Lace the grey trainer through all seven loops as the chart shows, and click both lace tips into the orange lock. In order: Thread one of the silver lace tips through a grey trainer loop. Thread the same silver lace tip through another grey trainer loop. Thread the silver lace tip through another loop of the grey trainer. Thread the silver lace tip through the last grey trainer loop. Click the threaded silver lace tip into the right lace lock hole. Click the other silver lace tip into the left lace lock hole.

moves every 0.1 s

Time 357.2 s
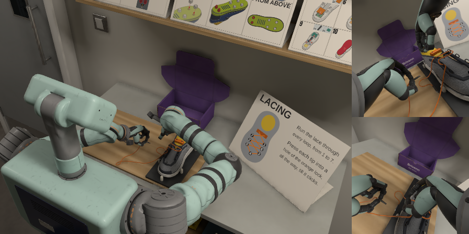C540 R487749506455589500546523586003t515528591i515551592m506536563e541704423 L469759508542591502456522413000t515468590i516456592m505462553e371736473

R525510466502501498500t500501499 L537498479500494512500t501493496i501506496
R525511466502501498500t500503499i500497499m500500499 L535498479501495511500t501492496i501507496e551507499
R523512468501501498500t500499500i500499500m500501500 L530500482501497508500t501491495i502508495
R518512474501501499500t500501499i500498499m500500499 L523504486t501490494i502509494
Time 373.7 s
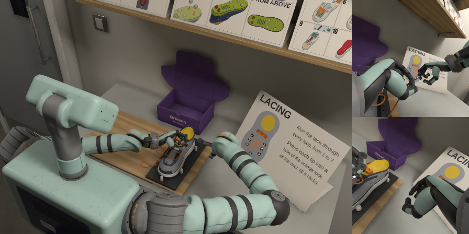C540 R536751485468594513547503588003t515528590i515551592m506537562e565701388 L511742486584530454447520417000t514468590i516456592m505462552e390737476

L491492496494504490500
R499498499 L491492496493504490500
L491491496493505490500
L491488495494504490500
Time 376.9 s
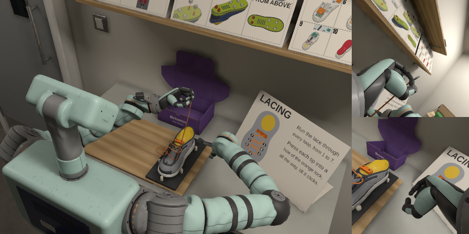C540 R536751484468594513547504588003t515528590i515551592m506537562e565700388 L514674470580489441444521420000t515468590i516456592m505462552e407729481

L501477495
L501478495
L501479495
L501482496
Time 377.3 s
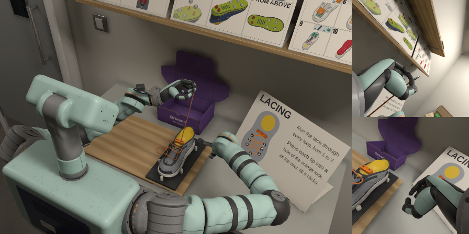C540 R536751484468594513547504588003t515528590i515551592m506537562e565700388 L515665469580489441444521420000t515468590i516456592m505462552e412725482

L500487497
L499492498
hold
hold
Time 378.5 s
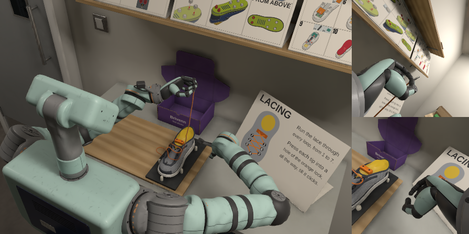C540 R536751484468594513547504588003t515528590i515551592m506537562e565700388 L516663468580489441444521420000t515468590i516456592m505462552e414723483

hold
hold
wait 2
L485502505502499503500
L471505512504497506500
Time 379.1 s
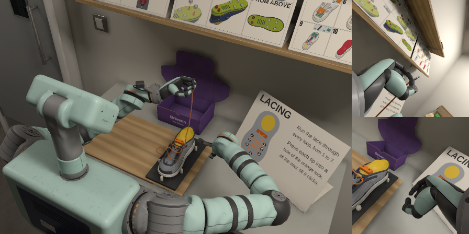C540 R536751484468594513547504588003t515528590i515551592m506537562e565700388 L513663469581492442444521419000t515468590i516456592m505462552e412723484

L462506516505497507500
L458507518505497508500t501493497i501506496
L456507518506496509500t502492496i502508495
L455507518506496510500t502491495
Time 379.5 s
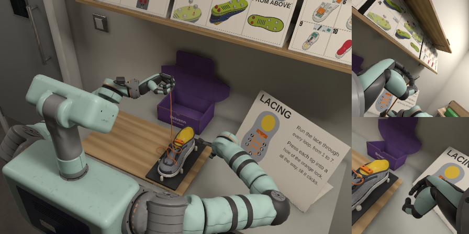C540 R536751485468594513547504588003t515528590i515551592m506537562e565700388 L496667477585506447447520418000t515468590i516456592m505462552e391718491

L455507518506496510500t502490495i502510494
L456507518506496509500t502489494i503510493
L456508518506497509500
L456509519506497510500
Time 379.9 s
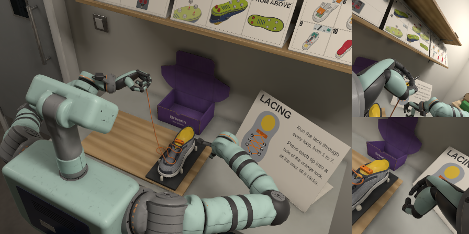C540 R536751485468594513547504588003t515528590i515551592m506537562e565700388 L476672486586523453449520416000t515468590i516456592m505462552e365707490

L456510519506496510500i502510493
L457511518506496510500
L458513518507496511500
L459515518507496511500
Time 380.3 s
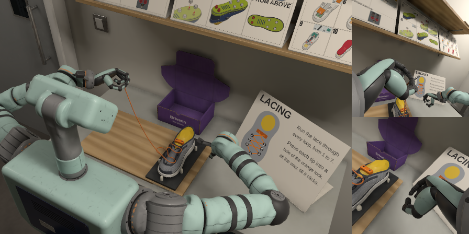C540 R536751485468594513547504588003t515528590i515551592m506537562e565700388 L459677493584538461451520415000t515468590i516456592m505462552e342693480

L460517517507496511500
L462519517507495511500e473487472
L465523516507495512500e480497476
L469527515507496512500e485504480
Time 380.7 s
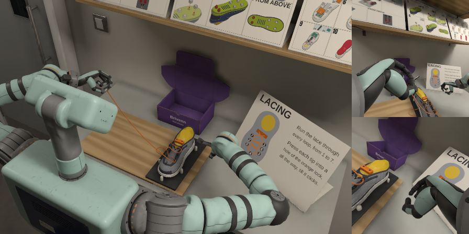C540 R536751484468594513547504588003t515528590i515551592m506537562e565700388 L440688502577557473454521414000t515467590i517456592m505462552e329687468

L474532513507496513500e490505485
L479536510507496513500
L484539508507496513500
R499498499 L488541506507497514500
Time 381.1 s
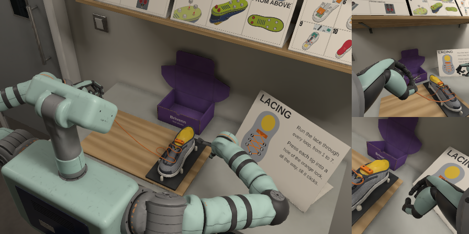C540 R536751485468594513547504588003t515528590i515551592m506537562e565700388 L430705508566573483455521413000t515467590i517456592m505462552e325690462

R492497502 L492543504507497514500
R483495505 L495545503506497514500e503517502
R471493508 L498545502506497513500e507527503
R462491512 L501543501506497511500
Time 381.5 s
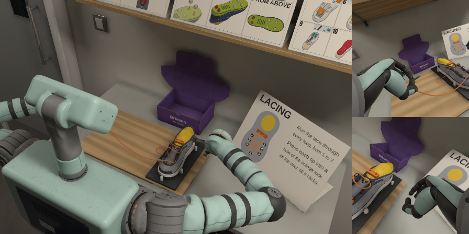C540 R528749487468594513547504588003t515528590i515551592m506537562e563702393 L427726510551586493454520413000t515467590i517456592m505462552e327698462

R456489514 L504541500505498509500
R453491514e483502533 L508539499504498507500
R452493514500500501500e480501534 L515536496503499505500
R453496513499500502500 L522533493503499503500
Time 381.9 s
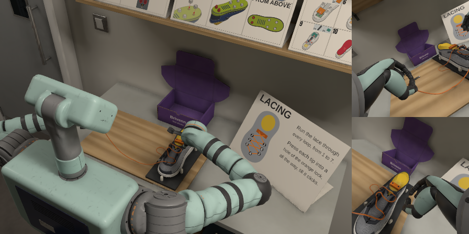C540 R508746494468594513547504588003t515528590i515551592m506537562e556703407 L431744510541591500454521414000t515467590i517456592m505462552e333714462

R457499512497500503500 L532529490502499500500
R461503510495500504500 L540524487501500498500
R465504509494500506500 L545519485501501498500
R469505508494500507500 L546515484500501497500
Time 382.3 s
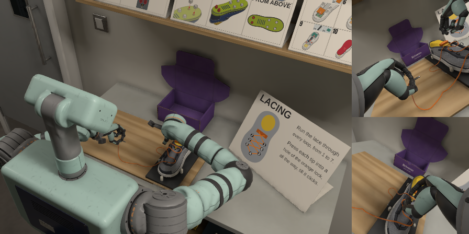C540 R491747498463593507547512588003t515528590i515551592m506537562e545704419 L445756506542591502455523414000t515467590i517456592m505462552e349733461

R473505507494501506500 L540510486
R477504505494501505500 L531507488500500498500
R486502502497500503500 L518503492
Lt501491495i501509494
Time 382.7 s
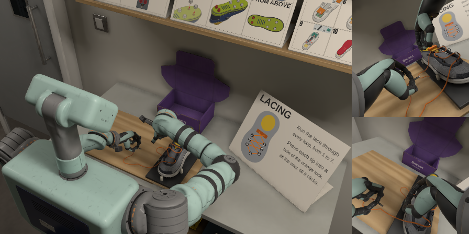C540 R480750501456590498546524586003t515528590i515551592m506537562e538705425 L461761501545589501455524414000t515467590i517456592m505462552e361741460

Lt500494497i500506496
Lt500495498i500505497
hold
Lt501495497
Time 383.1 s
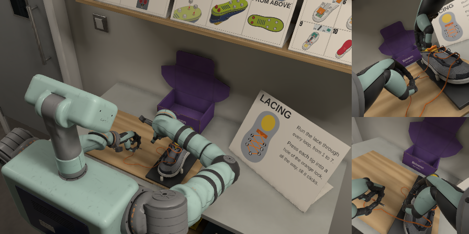C540 R480750501455590499546524586003t515528590i515551592m506537562e538706425 L462760501545589501455524414000t515468591i516456592m505462552e361742460

hold
hold
hold
hold
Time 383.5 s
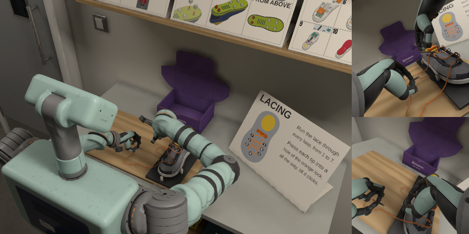C540 R480750501455590499546524586003t515528590i515551592m506537562e538706425 L462761501545589501455524414000t515468591i516456592m505462552e361741460

R501498498
hold
hold
hold
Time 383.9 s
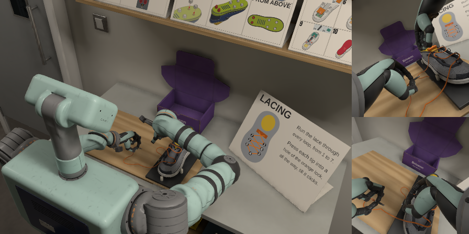C540 R480750501455590499546524586003t515528590i515551592m506537562e538706424 L462761501545589501455524414000t515468591i516456592m505462552e361741460

R506501492502499495500t500501500i500498499 L507500494502499497500
R511504484504497489500t500502499i500497498 L514502489504497494500
R513505481505496486500t500501501i500498500 L515504487505497494500
R513505482505497486500t500500501i500499500 L515503488505497494500
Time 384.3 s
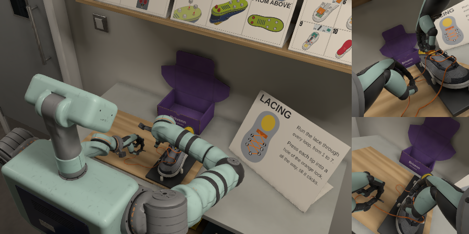C540 R484752496468595502545513588001t515530590i515549591m506537562e541706422 L466762498550586507459531414000t515468591i516456592m505462552e365747454

R513505483505497487500t500502499i500498499m500500499 L515503489505496494500
R513506483505497487500t500501500i500499500m499500500 L515504489504496494500
R512506482505497487500t500502499i500498499 L515505488504497494500
R512507482504497487500t500501501i500499501m500500501 L515504488505497494500
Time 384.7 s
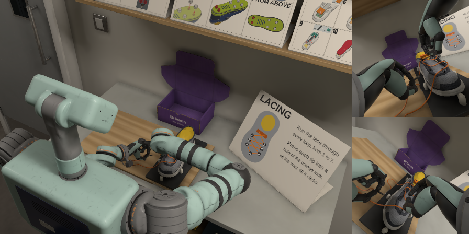C540 R491755489487599510542497591000t515531590i515548591m505537562e545707417 L473764494557580515467540414000t515468591i516456592m505462552e371752444

R511509484504497489500t500501500i500499500e507502493 L516504488504497494500e515509481
R510510486503498491500t500503499i500497499m500500499 L517504489503498495500
R506511491t500501500i500499500m499500500 L515503491
R502512496t500502499i500498499m500500499 L513503493
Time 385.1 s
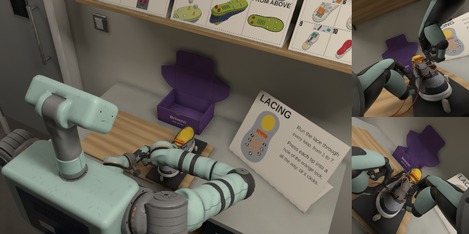C540 R495759484500599514538487592000t515533590i516546591m505537562e548709414 L480766490562576520472546415000t515468591i516456592m505462552e378756437

R499513499t500499501i500501501m500500501 L511502495
R497511501 L509501496
R497508501 L507500496
R497506501t500497500i500503500 L504500497
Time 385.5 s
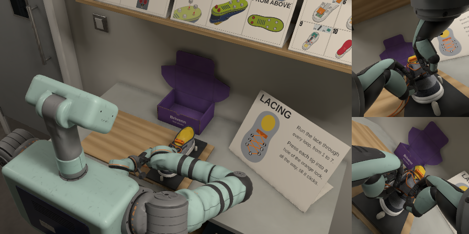C540 R495765484500599513538488592000t515532590i516547592m505536562e546712414 L485767488562576520472546415000t515468591i516456592m505462552e382757435

Rt500495500i499505500
Rt500495500i499505500 L500499499
hold
hold
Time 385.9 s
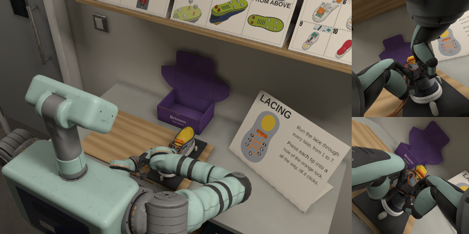C540 R494766484500599513538488592005t515527590i515552592m505537562e546712414 L486768488562576520472546415000t515468591i516456592m505462552e383757435

hold
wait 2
R499499499 L500498499500499499500e501500502
L500498499499498499500e501500502
R499499500 L500499499e501500501
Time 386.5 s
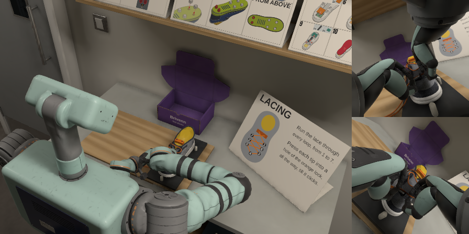C540 R494767484500599513538488592005t515527591i515552592m505537562e546712414 L486768488562575521474545415000t515468591i516456592m505462552e383757435

R498499500501500499500 Lt499495497e501499501
L502498498e501499503
R498499499 L504498497e502499505
L506497497e505500504
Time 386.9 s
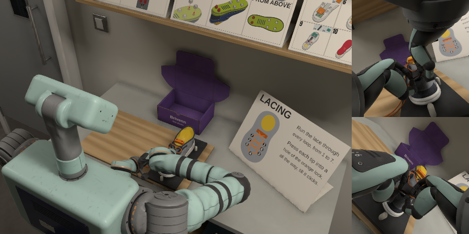C540 R494767485501599514538487591005t515527591i515552592m505537562e545713414 L487767488562575521474545415000t515468591i516456592m505462552e384756436

R499499500 L507496496e507501501
L506497496e505500502
L504498497e503499505
L502498498e501499504
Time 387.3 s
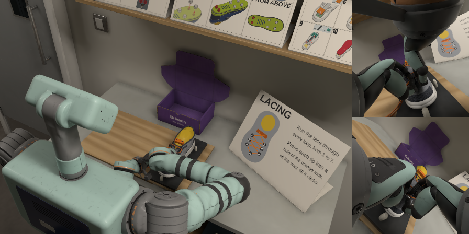C540 R494767485501599514538487591005t515527591i515552592m505537562e545713414 L490767487562575521474545415000t514468590i516456592m505462552e386756437

Lt501494497e501500502
Li501507496
Rt500504500i500497500 Lt501495498i501505497
Rt500506500i501495500
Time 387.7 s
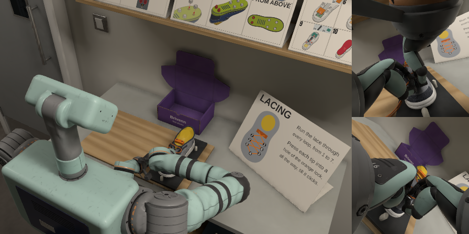C540 R494767485501599514538487591005t515527591i515552592m505537562e545713414 L490767487562575521474545415000t514467590i516455592m505462552e386756438

Ri501495500 Lt501494497i501506496
Rt500504500i501495500 Lt502493496i502508495
Rt500498500i500495500 Lt502492496i502509494
Ri500495500 Lt502491495i502510493
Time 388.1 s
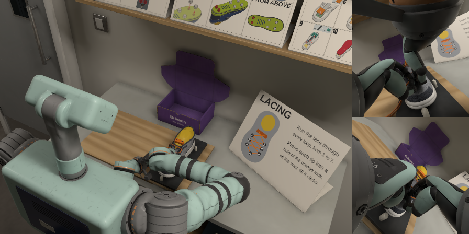C540 R494767485501599514538487591000t515532591i516546592m505537562e545713414 L490767487562575521474545415000t514467590i516456592m505462552e386756438

Ri501495499 Lt502490494
Rt500501499i500499499 Lt502489494i502511492
Rt500504498i500498498m500500499
Ri500497498m500500497
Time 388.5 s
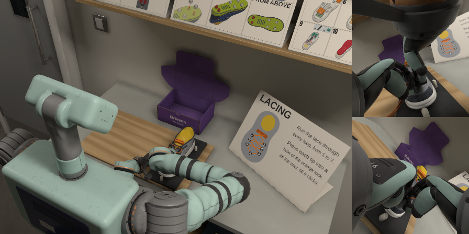C540 R494767485501599514538487591000t515530590i516544592m505537562e545713414 L490767487562575521474545415000t514467590i516455592m505462552e386756438

Rt500503499
Rm500500497 Lt501492496i501509494
Rm500500497 Lt500497499i500503498
Lt500501500i500499500
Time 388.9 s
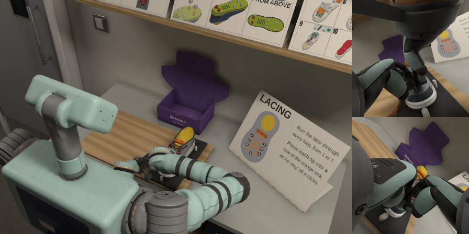C540 R494767485501599514538487591000t515531590i516543591m505537558e545713414 L490767487562575521474545415000t514467590i517455592m505462552e386756438

Rm500500498 Lt500502500
Lt500503500i500498500
Lt500503500i500497500
Lt500504500i499495500
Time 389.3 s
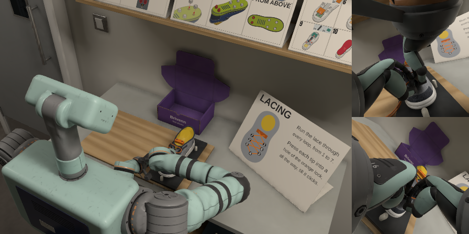C540 R494767485501599514538487591000t515531590i516543591m505537557e545713414 L490767486562575521474545415000t513469590i516454592m505462552e386756438

Lt501504500i500495500
Li500495501
Lt500499500
Lt500499500i499499500m500501505
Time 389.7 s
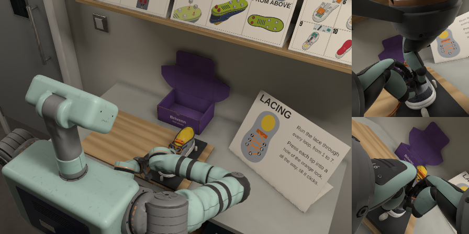C540 R494767485500599514538487591000t515531590i516543591m505537557e545713414 L490767486562575521474545415004t514473590i516449592m505462552e386756438

R502498497 L499497499501500499500
R506497496 L499494499503500498500i499501499m500500505
R509496496499500498500 L499492499504500498500m500500505
R510495495498500496500 L499491499504500498500m500500505
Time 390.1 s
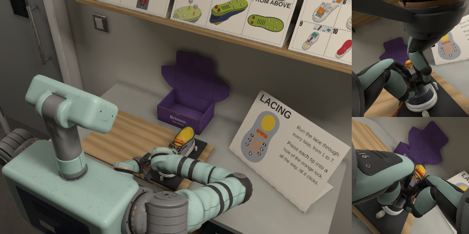C540 R496766484502599514538487592000t515531590i516543592m505537557e546712413 L490765486564573523475549416003t514472590i515449592m505463558e385757437

L499491500504499498500
Rt501504499 L499492500503499498500
R502499499i501497498m500501499 Lm500500501
Rt501505498i501496498m500500498
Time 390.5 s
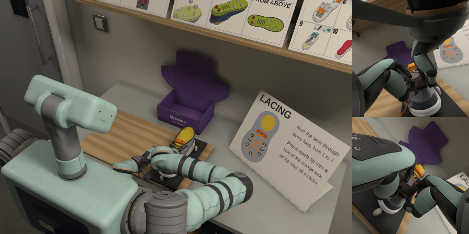C540 R497765483504599512537487592000t515531590i516543592m505537556e547711413 L489762487565571527477553418003t514472590i515449592m505463562e385757436

Ri501495497m500500498
Rt500506497m500500498
Rm500501498
hold
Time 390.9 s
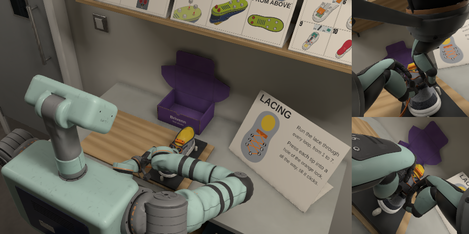C540 R497765483504599513537487592000t515531590i516543592m505538553e547711413 L489762487565571527477552418003t514472590i515449592m505464562e385757436

hold
R502499498502500497500 L500498499503500498500
R501498498504499493500e497500503 L500499499506500497500e496500499
R501498499504499492500 L500499499508500497500
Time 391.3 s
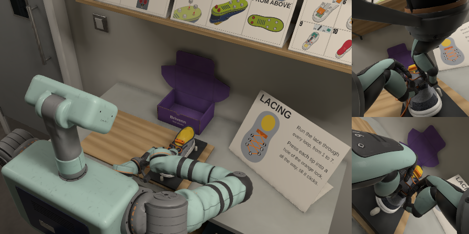C540 R498765483509598516536482592000t515532590i516543592m505538553e546711414 L489762487567568530478557420003t514472590i515449592m505464562e384757436

R501497499504500493500 L500499499507500496500e497500500
R503496497503500494500t500503499i500497498 L500499498504501497500
R506495496501500496500i500498498m500500501
R509494496500500497500m500499502 L500498499500500500500
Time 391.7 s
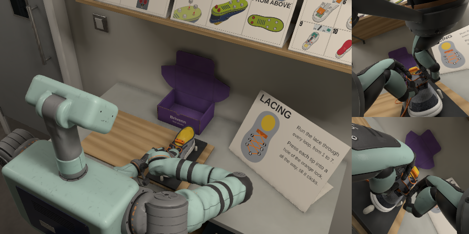C540 R500764482518596519533475591000t515532590i516543592m505538553e546712413 L490762487570563534480563425003t514472590i515449592m505464562e383757436

R510494495
R510493495497501499500m500499502
R510493496494502500500
R512492499493503504500 L502498500499500500500
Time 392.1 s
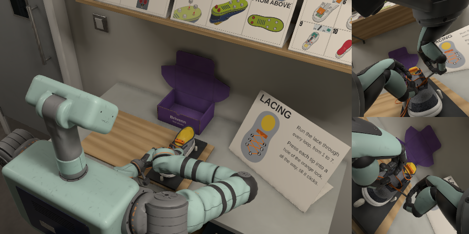C540 R505761481518597513535481592000t515532590i516543592m505537556e549709412 L490762487569564534480562424003t514472590i515449592m505464562e383757436

R514491502493504508500e510483497 L504497501497501501500
R514492503493504510500 L506495501496502502500
R514492504493505511500 L507495500496502502500
R514492504494505511500 L508495500496502501500
